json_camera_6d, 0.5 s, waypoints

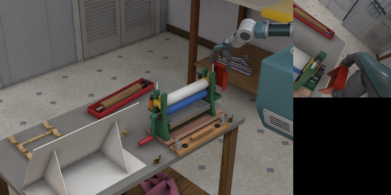R 318 -134 1979, 0 86 51, -66 -39 64, 58, tips 15 9 125, 24 83 125, 7 83 125, -10 42 56, -22 41 51. Base. Camera 1116, -1 -86 -51
{"arm": {"position": [0.318, -0.134, 1.979], "rotation": [-0.751, 0.341, -0.565, -0.660, -0.386, 0.645], "gripper": 0.058, "thumb": [0.015, 0.009, 0.125], "index": [0.024, 0.083, 0.125], "middle": [0.007, 0.083, 0.125], "ring": [-0.010, 0.042, 0.056], "little": [-0.022, 0.041, 0.051]}, "base": [0.000, 0.000, 0.000]}

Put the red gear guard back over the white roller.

{"arm": {"position": [0.309, -0.131, 1.972], "rotation": [-0.757, 0.343, -0.556, -0.653, -0.391, 0.648], "gripper": 0.043, "thumb": [0.017, 0.039, 0.119], "index": [0.023, 0.066, 0.123], "middle": [0.006, 0.068, 0.122], "ring": [-0.011, 0.043, 0.056], "little": [-0.022, 0.041, 0.051]}, "base": [0.000, 0.000, 0.000]}
